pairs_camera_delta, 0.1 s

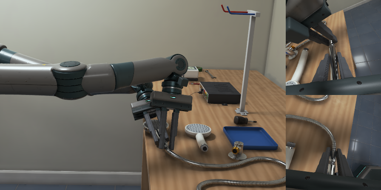R 74 160 1184, -11 98 -16, -98 -13 -16, 21. L 61 146 1255, 26 73 -63, -96 28 -7, 25. Camera 529, 4 -96 -29

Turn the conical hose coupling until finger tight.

R: position x=-3 y=-2 z=+1 rotation rx=+0.3 ry=+0.2 rz=-2.2 grip=+12 | L: position x=-2 y=+0 z=+0 rotation rx=+0.1 ry=+0.4 rz=+0.2 grip=-25
